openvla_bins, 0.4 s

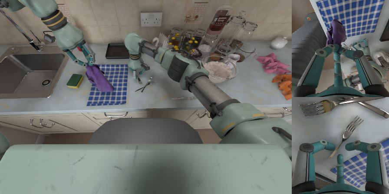R -61 -150 728, -1 50 87, -93 31 -19, 29, tips 0 -23 133, 19 11 133, -20 11 133. L -240 -152 462, 21 49 85, -33 -78 53, 2, tips 0 3 145, 11 -4 148, 0 -12 142. Base. Head 0 60. Camera 1485, 0 -50 -87

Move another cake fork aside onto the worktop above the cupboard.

129 133 133 128 128 128 53 128 128 128 128 128 128 128 128 128 128 128 128 128 128 128 80 128 128 128 128 128 128 128 128 128 128 128 128 128 128
